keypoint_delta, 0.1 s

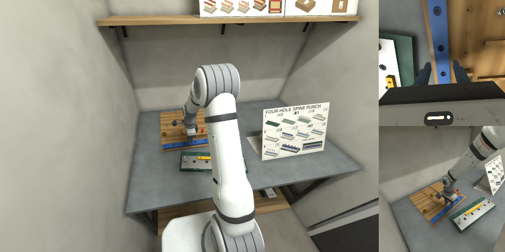R 2 639 578, 0 100 0, -18 0 98, 48. Base. Camera 692, 0 67 74, 100 0 0

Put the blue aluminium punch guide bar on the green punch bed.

R501513501500500500500500500 B500500500
